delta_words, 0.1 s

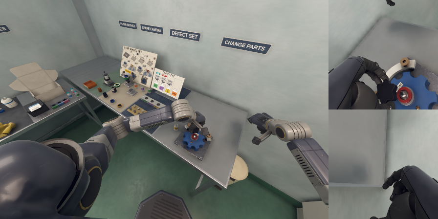R 519 519 349, 54 83 17, -30 0 95, 39, tips 15 10 124, 15 84 125, 7 43 74, -10 40 66, -21 40 59. L 165 503 328, 1 100 1, -81 1 -58, 38, tips 15 -20 124, 24 -73 126, 6 -73 125, -10 -42 56, -22 -42 51. Base. Camera 1511, 0 73 68, 100 0 0

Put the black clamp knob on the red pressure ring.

R right 0t500500500m500500499r500500500l499500499 L right 2 down 1 near 6 tipaway 0 close 15t501479495i499511498m500511497r500500501l500500500 B500500500
